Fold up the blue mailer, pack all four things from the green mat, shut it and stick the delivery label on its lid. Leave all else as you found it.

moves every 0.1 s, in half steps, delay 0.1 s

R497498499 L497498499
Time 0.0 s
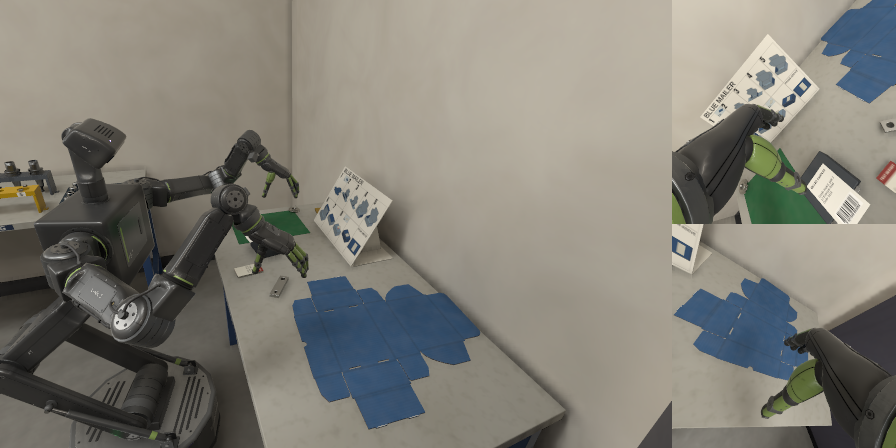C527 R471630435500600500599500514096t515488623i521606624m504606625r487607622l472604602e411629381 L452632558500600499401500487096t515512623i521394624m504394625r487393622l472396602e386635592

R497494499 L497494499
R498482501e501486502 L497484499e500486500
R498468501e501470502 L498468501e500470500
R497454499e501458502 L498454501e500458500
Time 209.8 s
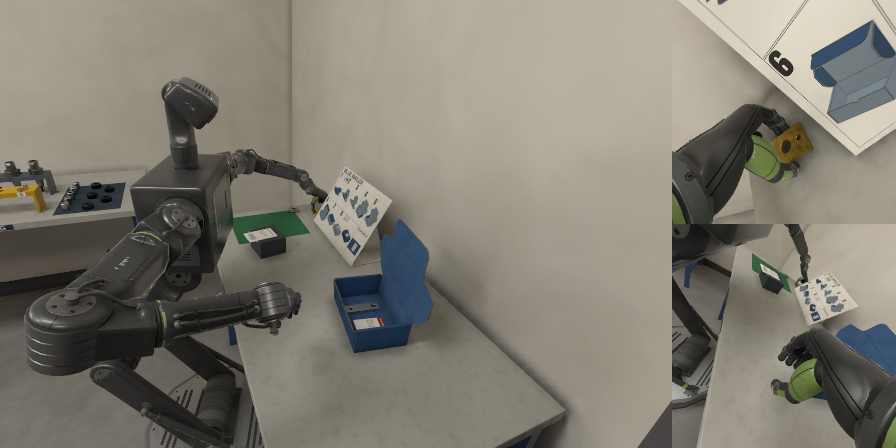C527 R472654412500599517502483598031t515524624i521570625m504570625r488570622l472572609e417592337 L490691655500599513405504470053t515486625i524418625m506418625r490459566l479461559e409617603

Lt500496500
Lt500496500
Lt500496500
Lt500499500i500501500m500501500
L502496499t500493499i499504500m500504500r500500499l500500499
Lt501487498i499507500m500507499r500500497l500500497
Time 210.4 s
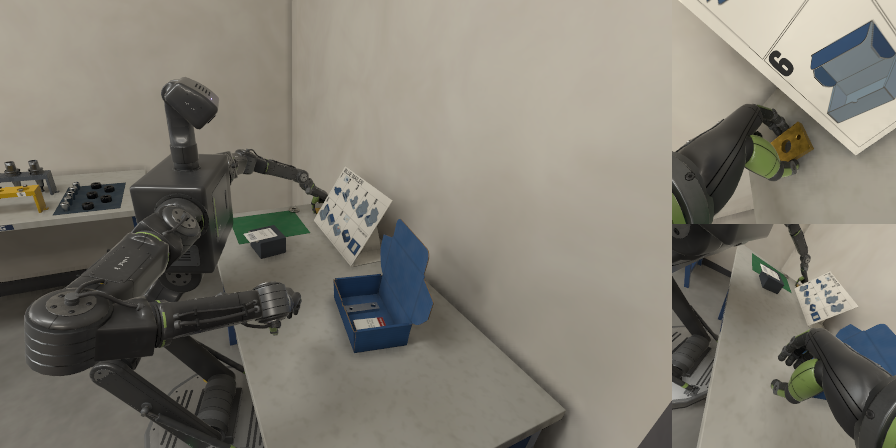C527 R472654412500599517502483598031t515524624i521570625m504570625r488570622l472572609e417592337 L490691655500599513405504470048t515482625i524419625m506419625r490459565l479461559e409616603

Lt501483496i499508499m500508498
L501496497r500500497
Lt501482496i500509499m500509498r500500497l501499498
Ll501499498
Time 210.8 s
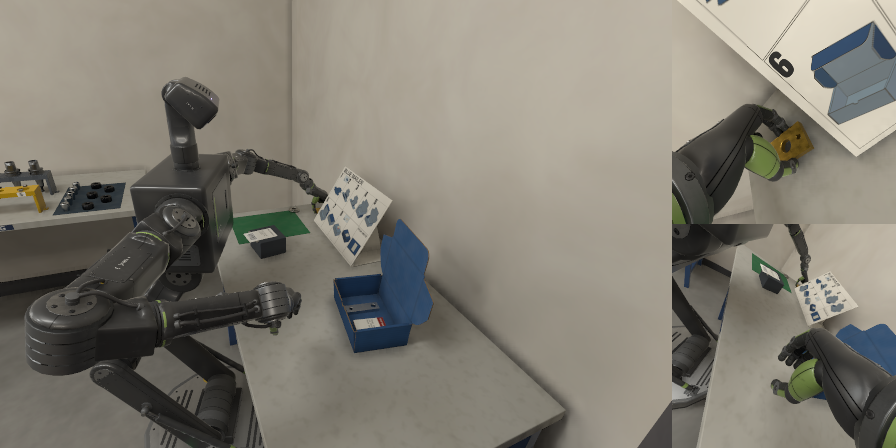C527 R473654412500599517502483598031t515524624i521570625m504570625r488570622l472572609e417592337 L490691655500599513405504470045t516480624i523420625m506420625r490459562l479460556e409617603

L499490498r500500497l501499498
L499478498t500483497l500500498
L499458498r500499497l500500498
L501438497
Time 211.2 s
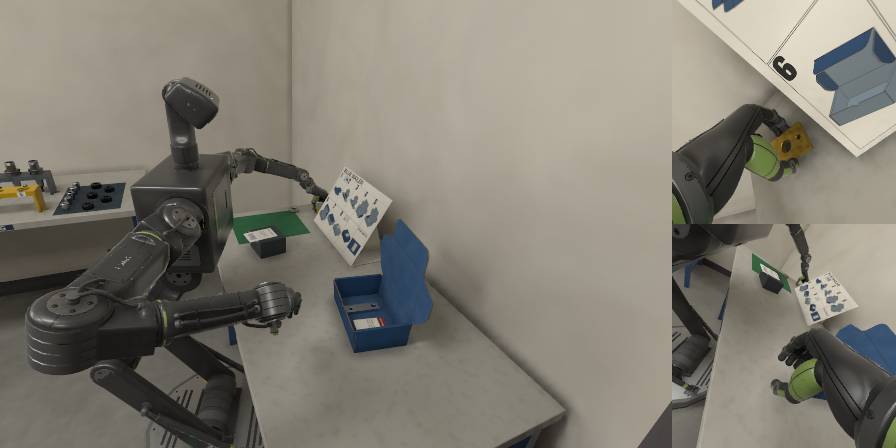C527 R473654412500599517502483598031t515524624i521570625m504570625r488570622l472572609e417592337 L490686655500599513405504470045t515481624i524421625m507420625r490459558l479460553e408614603

L501424497r500499498l500499498
L499422498
L499440498
L499470498t502483496r500499499l500499499
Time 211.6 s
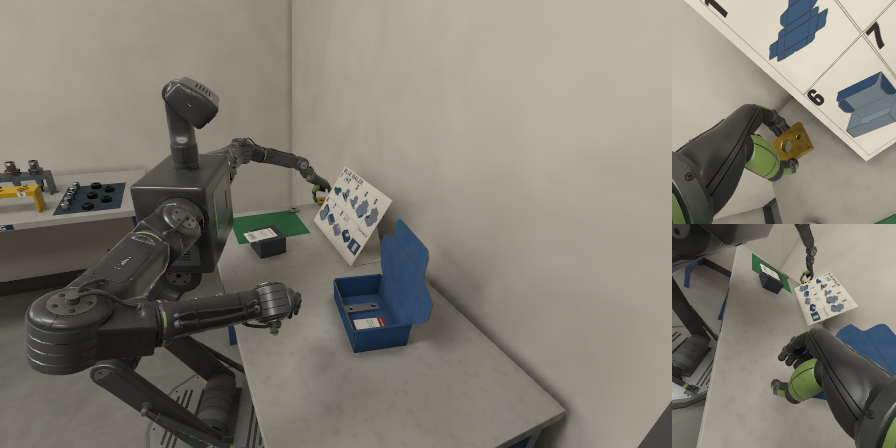C527 R473654412500599517502483598031t515524624i521570625m504570625r488570622l472572609e417592337 L490674655500599513405504470045t515481624i524421625m507420625r490458557l478459551e406604604

hold
hold
hold
hold
hold
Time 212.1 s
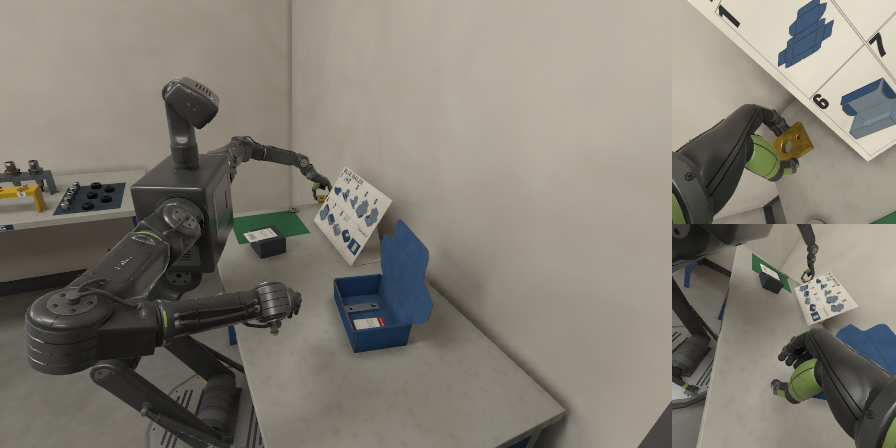C527 R473654412500599517502483598031t515524624i521570625m504570625r488570622l472572609e417592337 L490673655500599513405504470045t516481624i524421625m507421625r490458556l478458551e406604604

hold
Re500498500 Le497514499
hold
Le492524497
Le491530495
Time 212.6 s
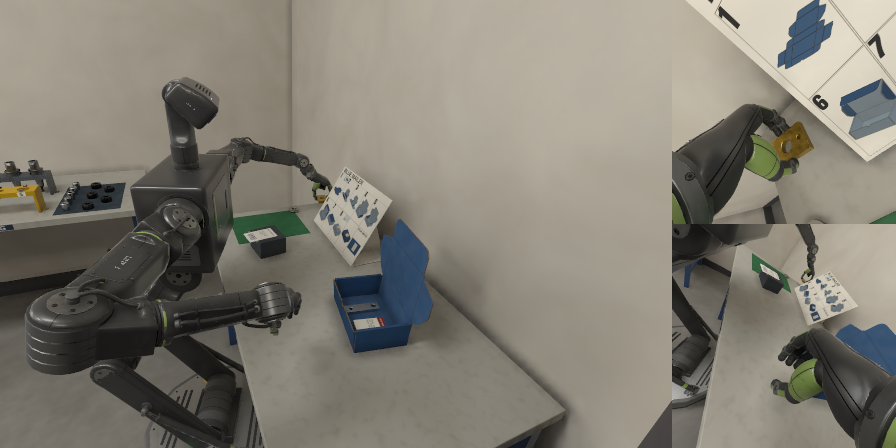C527 R473654412500599517502483598031t515524624i521570625m504570625r488570622l472572609e417592337 L490673655500599513405503470045t516481624i524421625m507421625r490458556l478458551e405607604

Le490536494
Le495538494
L501494497e501546493
Le501550488
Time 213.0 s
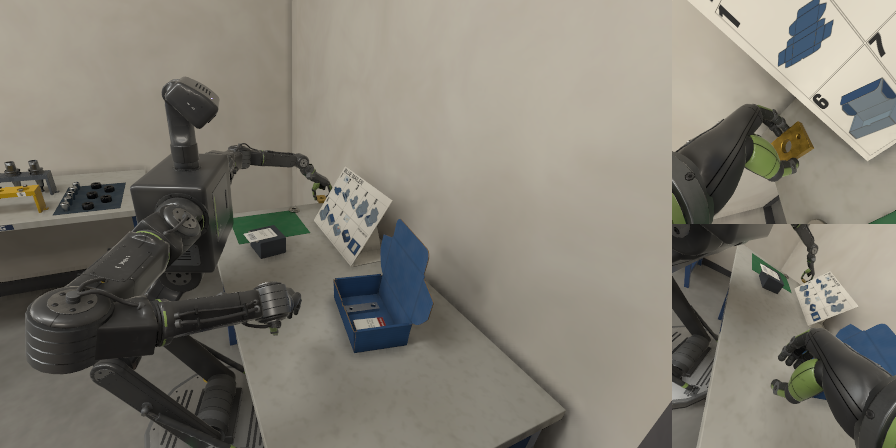C527 R473654412500599517502483598031t515524624i521570625m504570625r488570622l472572609e417592337 L490673655500599513405504470045t516481624i524421625m507421625r490458556l478458551e404616603

Le503548487
Le505550484
Le512552483
L497494495e511548481
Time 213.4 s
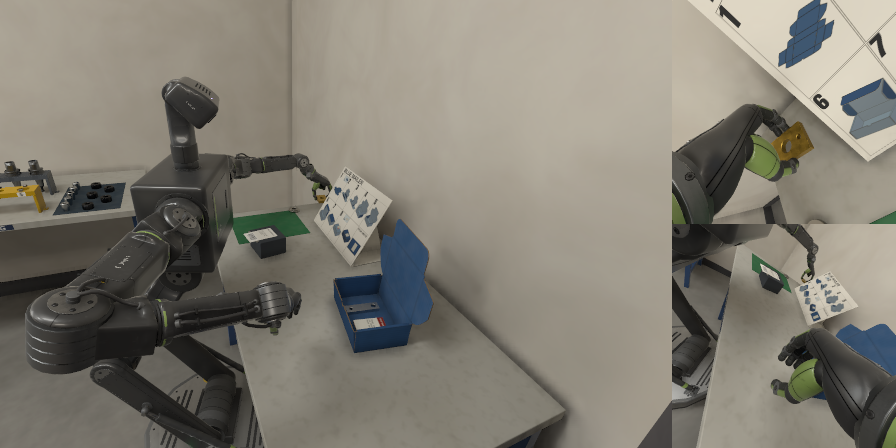C527 R473654412500599517502483598031t515524624i521570625m504570625r488570622l472572609e417592337 L490673655500599513405504470045t516481624i524421625m507421625r490458556l478458551e405627600

L472486480500500500500e480548478
L442474464e444542477
L421468452
L417462445
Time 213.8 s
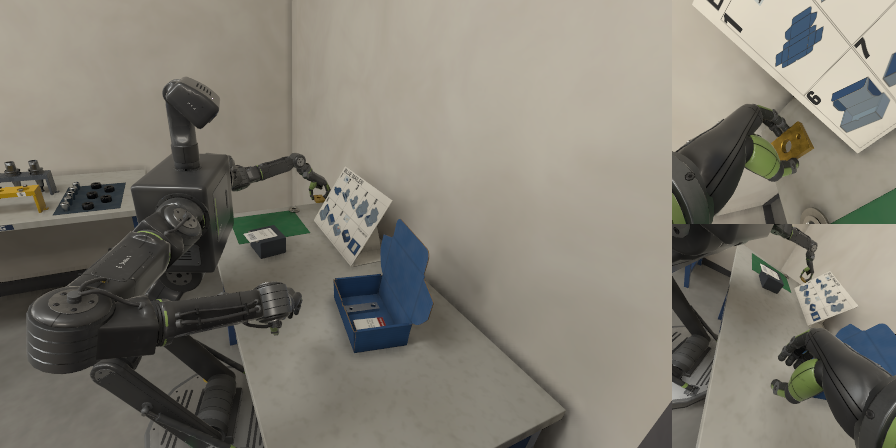C527 R473654412500599517502483598031t515524624i521570625m504570625r488570622l472572609e417592337 L480669649501599513405504470045t516481624i524421625m507421625r490458556l478458551e396636594

L428464431
L449468416t500483497r499499500
L482476404498502501500
L513486395498508501500t500483497i499511499
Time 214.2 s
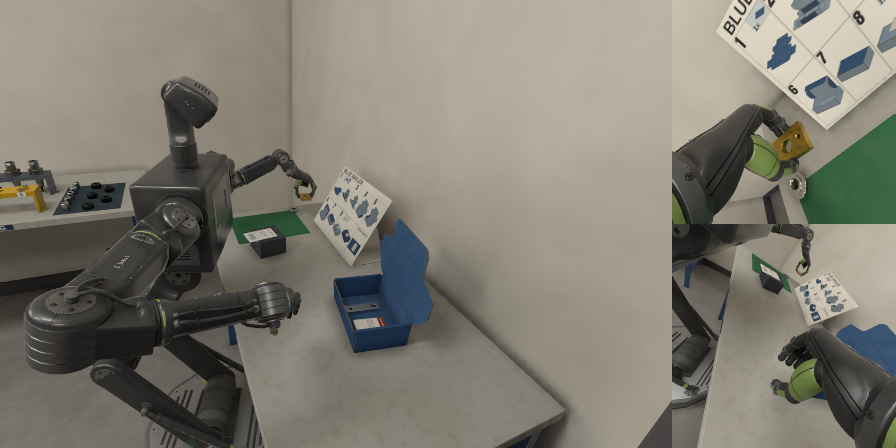C527 R472654412500599517502483598031t515524624i521570625m504570625r488570622l472572609e417592337 L468664635501599513405505470043t515480624i524420625m507423624r490457556l478458551e383643587

L533492395498518501500
L539494398498530501500
L541496402498536501500
L542496404498540501500
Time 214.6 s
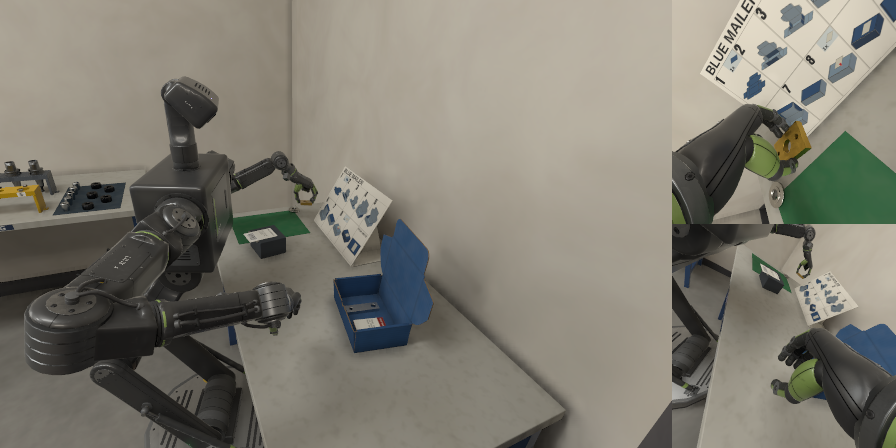C527 R472654412500598517502483598031t515524624i521570625m504570625r488570622l472572609e417592337 L474663614502599513401504485043t515480624i525421626m507423625r490457556l478458551e383644586

L540494404498540501500
L540492404499538498500
L540494404499538498500
L540494404498538501500t502483496i498511498
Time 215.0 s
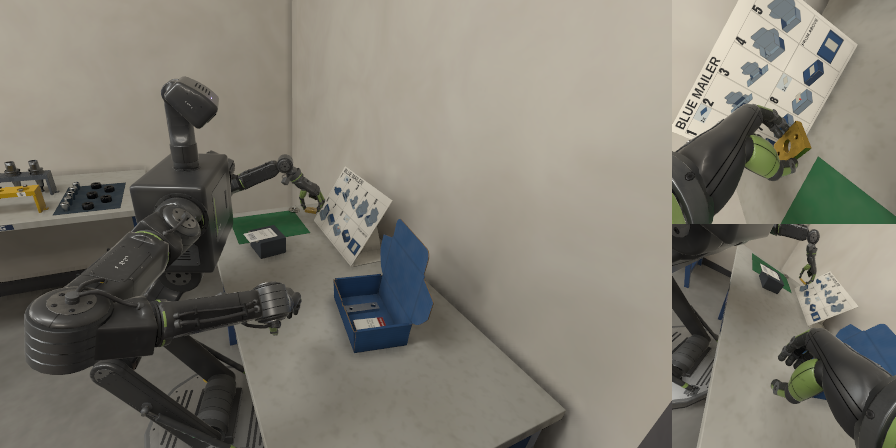C527 R472654412500598517502483598031t515524624i521570625m504570625r488570622l472572609e417592337 L482662594506599512401504513043t515480624i525421626m507423625r490457556l478458551e388642589

L538494405498538501500
L538494405497538499500
L538494405497538499500
L539494407499538498500
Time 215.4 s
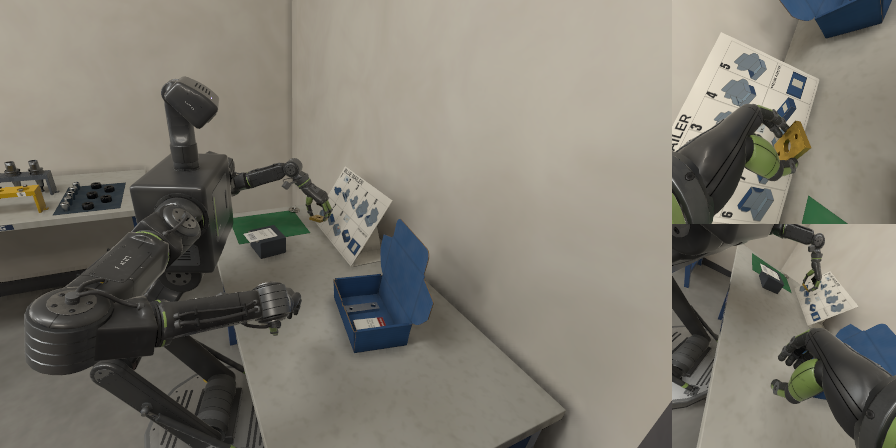C527 R473654412500599517502483598031t515524624i521570625m504570625r488570622l472572609e417592337 L491662573508599510409503541043t515480624i524420625m507423625r490457556l478458551e397637594

L539494407499536498500
L540494404497536499500
L540494404497538499500
L539494407497538499500
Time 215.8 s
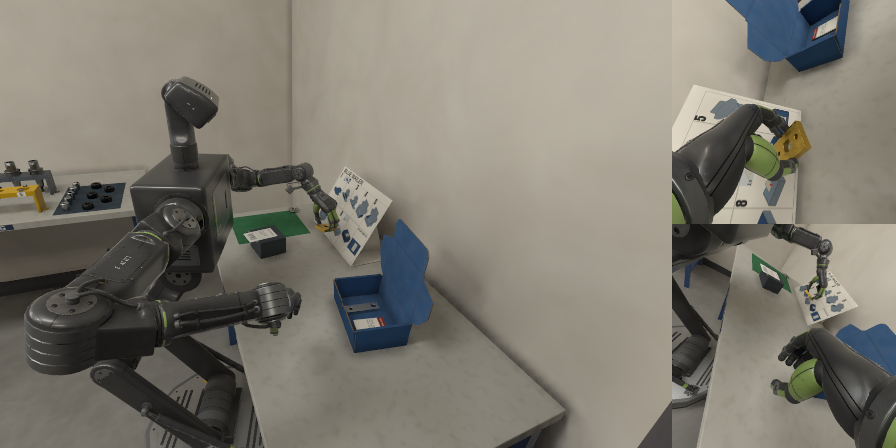C527 R473654412500599517502483598031t515524624i521570625m504570625r488570622l472572609e417592337 L499661553510599507423503564043t515480624i524420625m507423625r490457556l478458551e413636595

L538494405497538499500
L538494405499538498500
L538492405499538498500
L539492407497536499500
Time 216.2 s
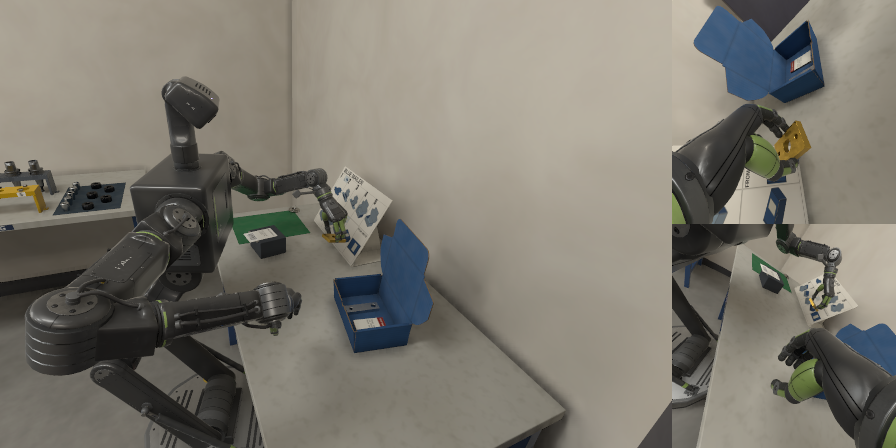C527 R473654412500599517502483598031t515524624i521570625m504570625r488570622l472572609e417592337 L507661533512599504445503583043t515480624i524420625m507423625r490457556l478458551e433643586

L536492406497536499500
L536492406499538498500
L537492408500532500500t503483497m500507499
L539490407500520500500
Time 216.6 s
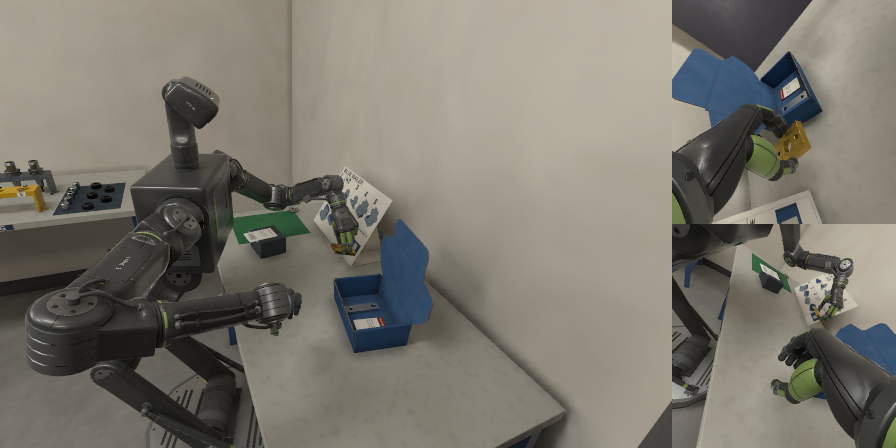C527 R473654412500598517502483598031t515524624i521570625m504570625r488570622l472572609e417592337 L516660512513599500469504595043t515480624i524420625m507423625r490457556l478458551e451645572

L538488405499510498500
L537488404
L540490404
L540490404499500498500
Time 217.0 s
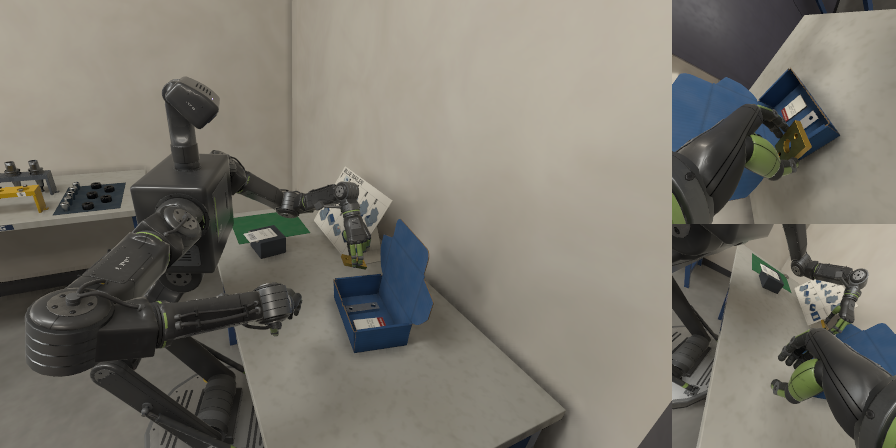C527 R473654412500598517502483598031t515524624i521570625m504570625r488570622l472572609e417592337 L524659491512599500476503597043t516480625i524421625m507424625r490457556l478458551e464644556

L534510416
L525542434
L514546462
L505522487t500483496
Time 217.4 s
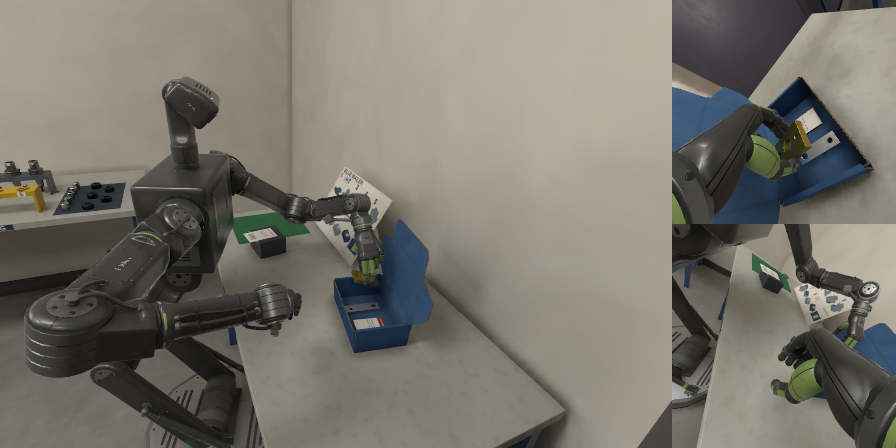C527 R473654411500598517502483598031t515524624i521570625m504570625r488570622l472572609e417592337 L531664474512599500477503597043t516480625i524421625m507424625r490457556l478458551e469644544

hold
hold
hold
hold
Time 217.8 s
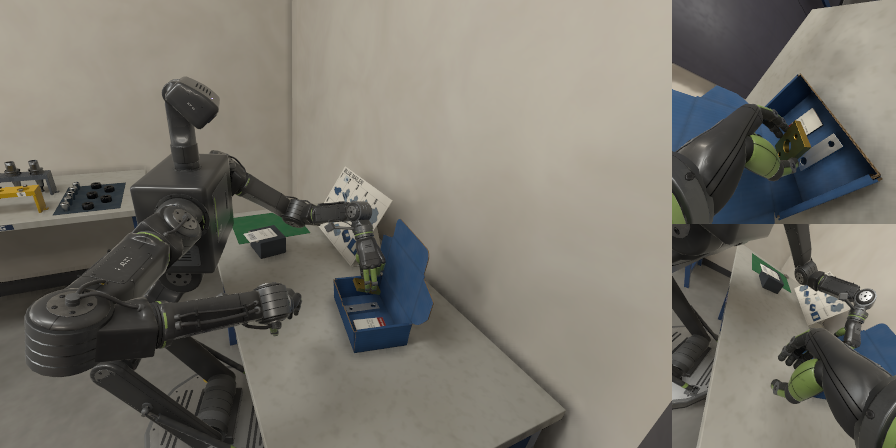C527 R473654412500598517502483598031t515524624i521570625m504570625r488570622l472572609e417592337 L532666473513599499476504597043t515480624i524421625m507424625r490457556l478458551e469644544

hold
L496496504
hold
hold
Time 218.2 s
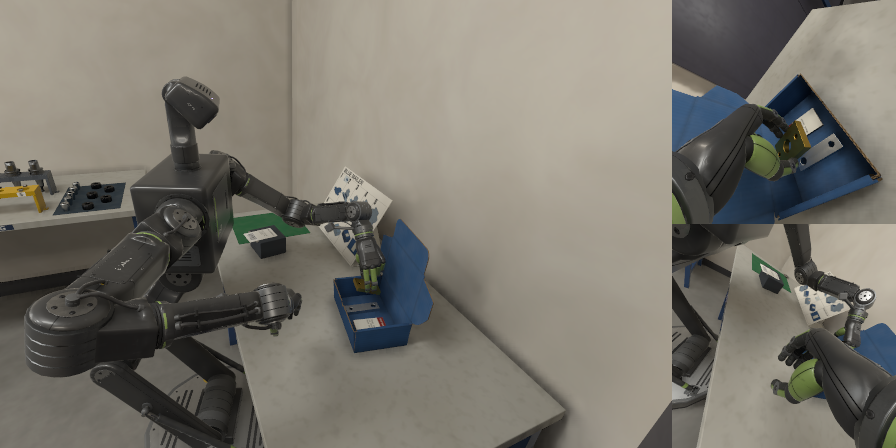C527 R473654412500598517502483598031t515524624i521570625m504570625r488570622l472572609e417592337 L532666474513599499476504597043t515480624i524421625m507424625r490457556l478458551e469644544

hold
L498500501
L496528506
L494558510
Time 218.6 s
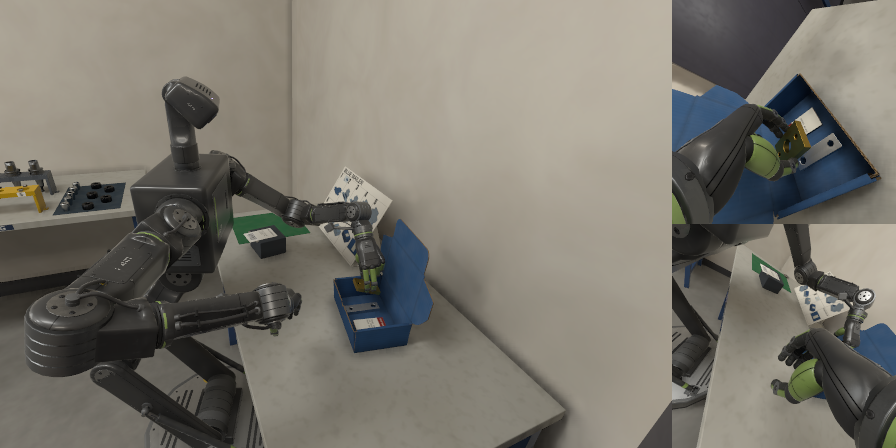C527 R473654412500598517502483598031t515524624i521570625m504570625r488570622l472572609e417592337 L532669474513599499476504597043t515480624i524421625m507424625r490457556l478458551e468645544

L494574510
L496570506497498499500
L497550504
L496526502
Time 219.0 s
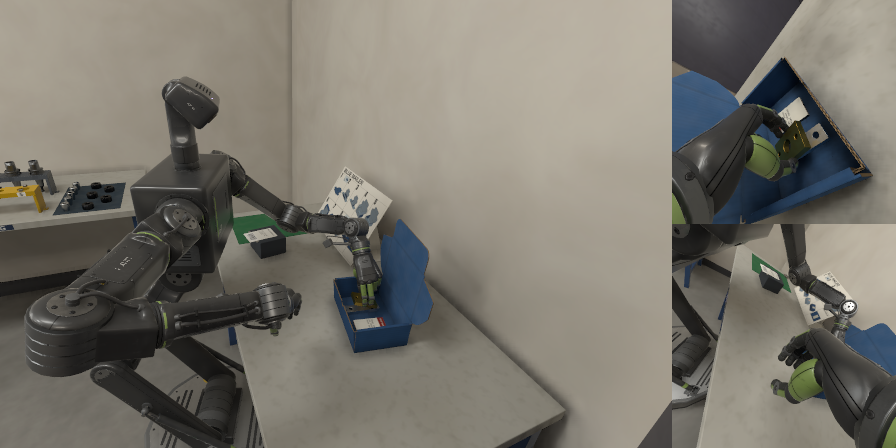C527 R473654412500598517502483598031t515524624i521570625m504570625r488570622l472572609e417592337 L531684475513599498475505597043t515480624i524421625m507423625r490457556l478458551e463651545

L496516502
L496520502t501490498i500505500m499506499
Lt500496500i500503501m500503500
Lt500501501i501500501m500499501r500500501l501501501
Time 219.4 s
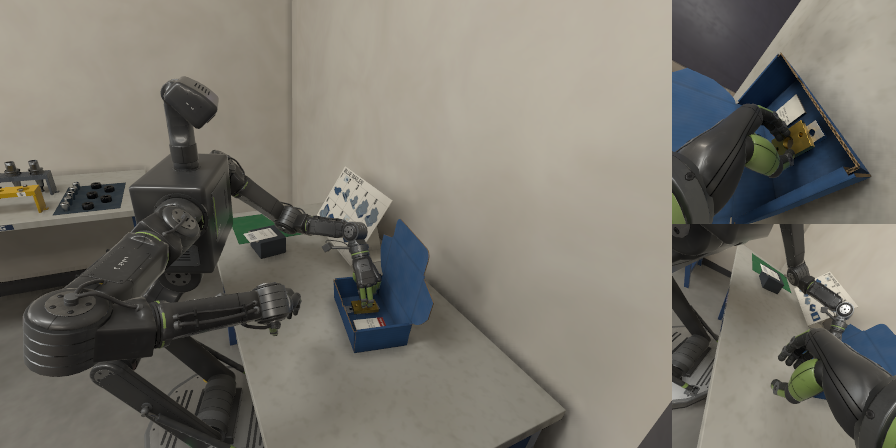C527 R472654412500598517502483598031t515524624i521570625m504570625r488570622l472572609e417592337 L531685475514599497475506597020t516467622i523431624m506433623r490457556l478458551e463652544

Lt500502501i501499501r500501502l501501503
Lt500499500r500501503l501501503
L496520506
Lt500504500i500495501m500497500r500500502l501500502
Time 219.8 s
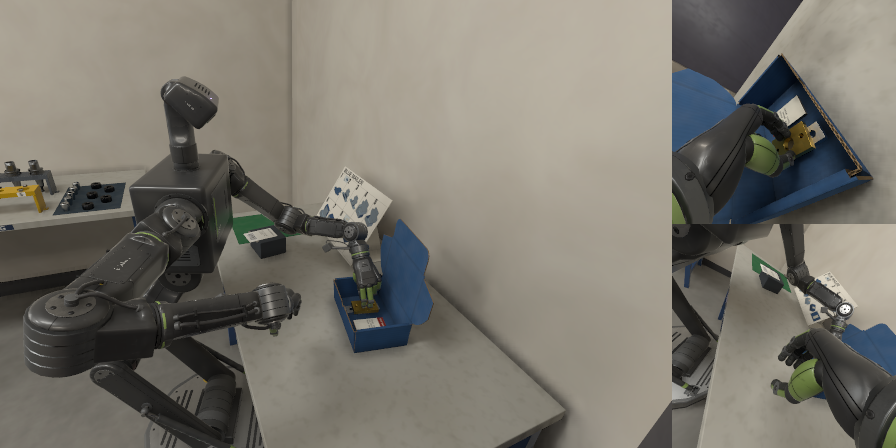C527 R472654412500598517502483598031t515524624i521570625m504570625r488570622l472572609e417592337 L532685474514599496475507597022t516469623i523432624m506430624r490458559l479459554e463652544

Lt499514501i501488501m500491500r500502503l501501504
L496518506t499521502i501484502m500487501r500501503l500500503
Lt500519501i501483502m500489501l500500503
Li501484501r500500502l500500502
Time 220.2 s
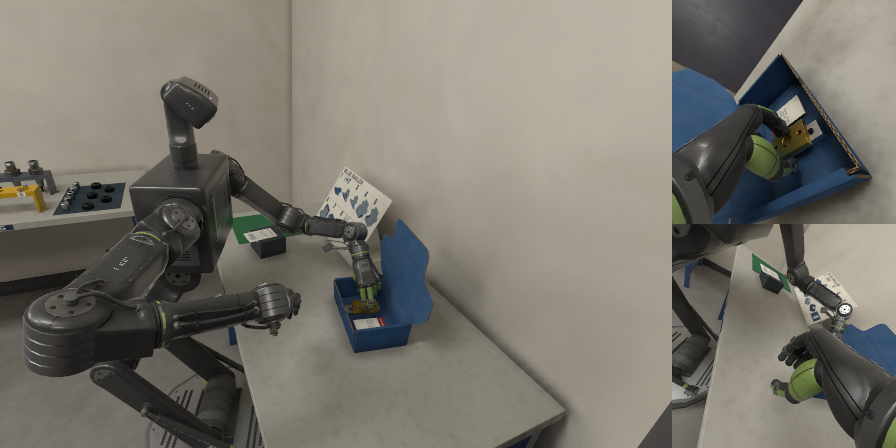C527 R473654412500598517502483598031t515524624i521570625m504570625r488570622l472572609e417592337 L531686475513599497475506597058t515489625i524415626m506416625r490459563l479459557e462652544

L497508504t500504500i500494500r500500502
Lt500501500r500500502
Li500502500r500500502l500501501
Li500505500
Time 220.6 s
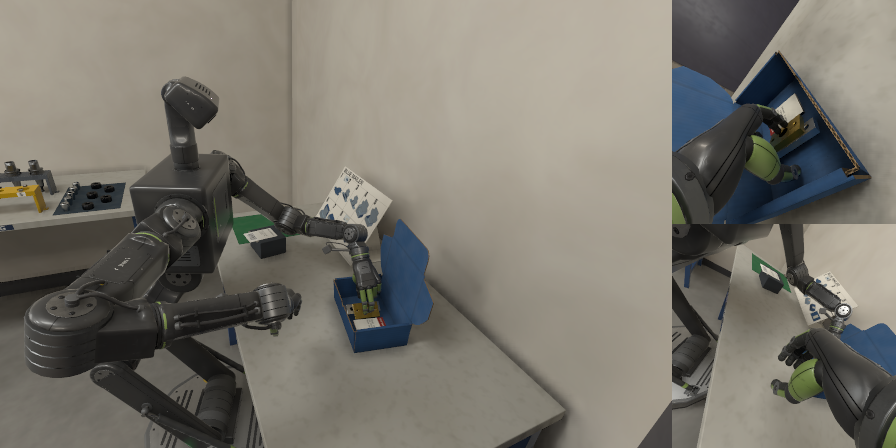C527 R473654412500598517502483598031t515524624i521570625m504570625r488570622l472572609e417592337 L531686475513599497475506597063t515491624i524412626m506414625r490459565l479460559e462652544

Lm500502500r500501501
Li500503500
L497502504i500503500
Li500504500m500502500
hold
Lm500502500
Li500504500
hold
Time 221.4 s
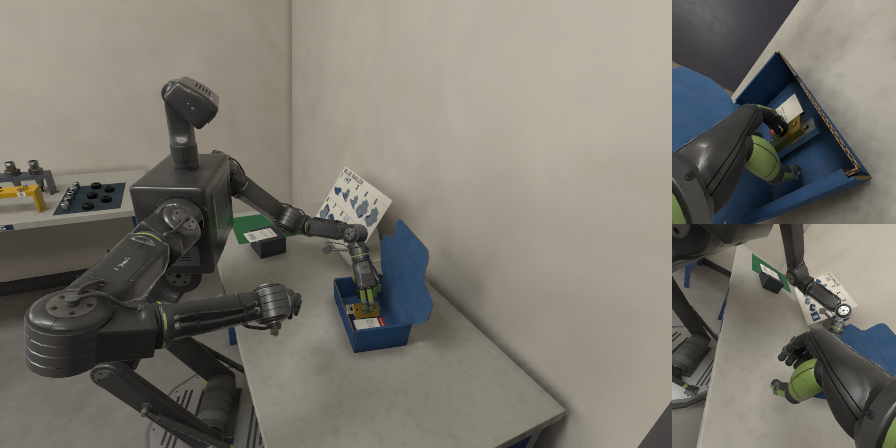C527 R473654412500598517502483598031t515524624i521570625m504570625r488570622l472572609e417592337 L531686474513599497475506597061t515491624i524414625m506415625r490460566l478461559e462652544

hold
hold
L496502506m500502501
Lm500500501
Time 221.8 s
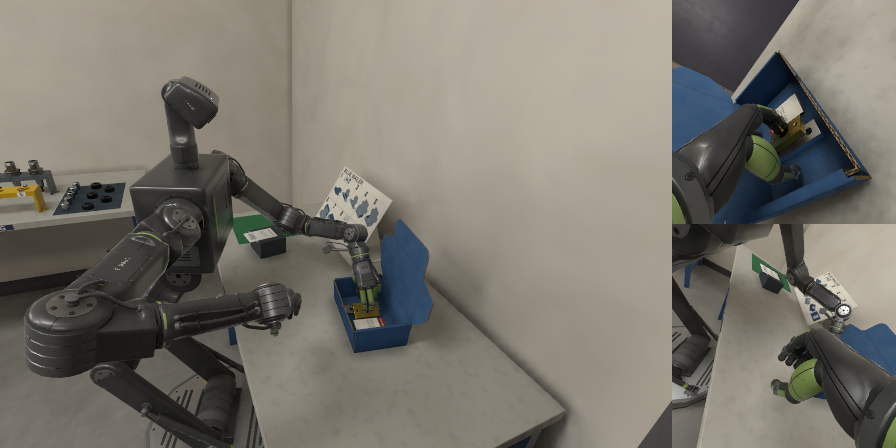C527 R473654412500598517502483598031t515524624i521570625m504570625r488570622l472572609e417592337 L531686475513599498475506597059t515491624i524416625m506417625r490460566l478461559e462652544

L497500504m500499500
L497476504t500508500i500494500m500490500
L499434503i500492500m500488499
L498402505i500492500m500492500
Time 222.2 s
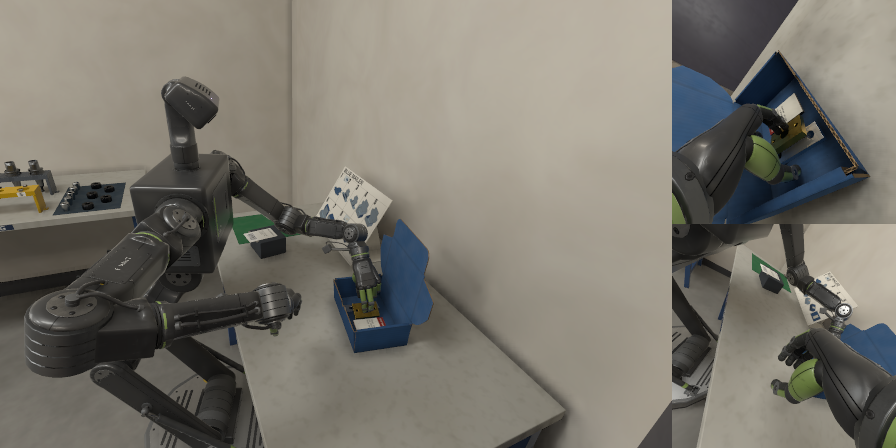C527 R473654412500598517502483598031t515524624i521570625m504570625r488570622l472572609e417592337 L531683475513599498475505597067t515495625i524414626m506411626r490460566l478461559e464650545

L491394513m500499500
L481408534
L470434562
L461464584e469502560
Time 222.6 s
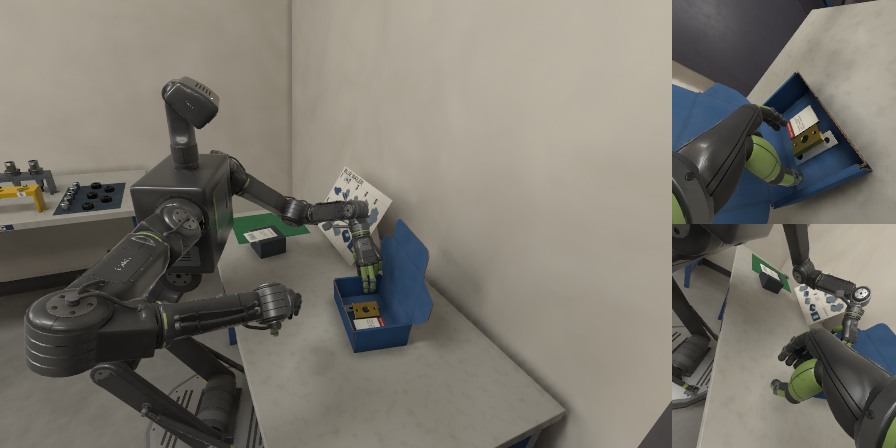C527 R473654411500598518502482598031t515524624i521570625m504570625r488570622l472572609e417592337 L529663480513599498475505597076t515499624i524408626m506407626r490460566l478461559e466645552

L455484594501496502500
L453494595499486503500
L454498592498476501500
L456500587498468501500
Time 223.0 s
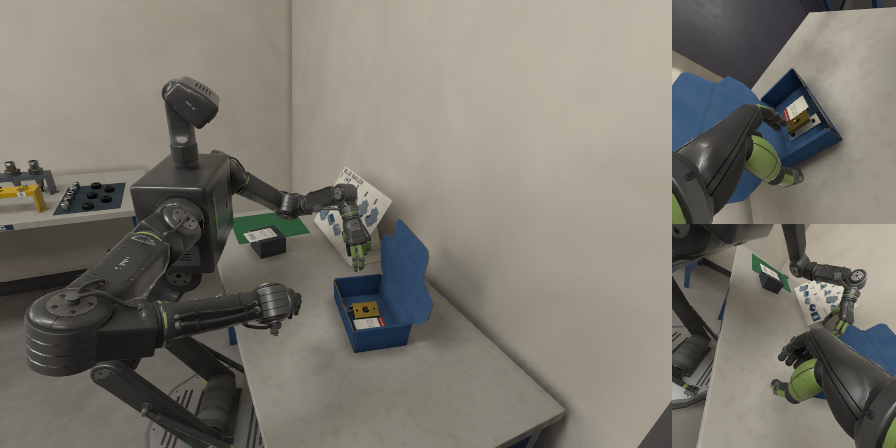C527 R473654412500598517502483598031t515524624i521570625m504570625r488570622l472572609e417592337 L520660500513599499468505595076t515499624i524408626m506408626r490460566l478461559e454647567

L458500586499464503500
L459500587497464504500
L459500587496464502500
L458500586498462501500
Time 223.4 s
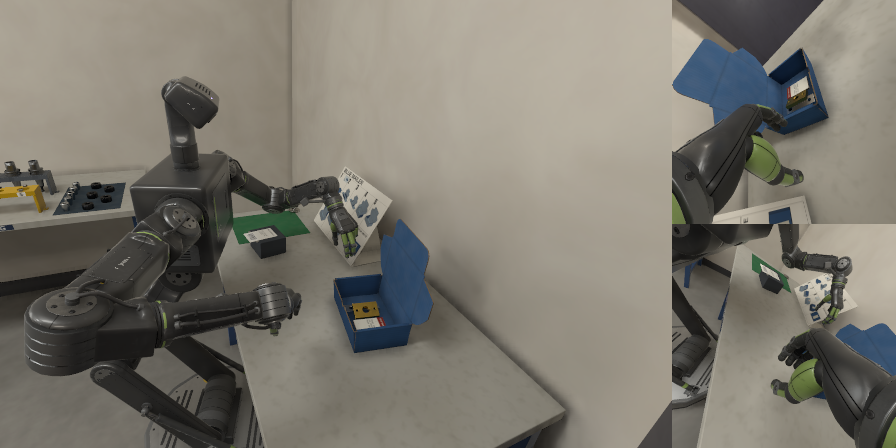C527 R473654412500598517502483598031t515524624i521570625m504570625r488570622l472572609e417592337 L511660518512599500445506583076t515499624i524408626m506408626r490460566l478461559e437646581

L459500585499462503500
L460500587499464503500e418478545
L460500587498464501500e413472541
L458500586498464501500e411464537
